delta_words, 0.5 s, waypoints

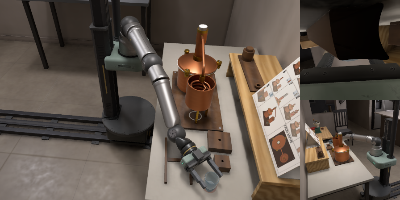R 239 843 498, 54 21 -81, 83 0 56, 73. Base. Camera 1596, 1 67 75, 100 -1 0

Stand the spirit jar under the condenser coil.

R left 1 up 7 away 3 close 24 B500500500
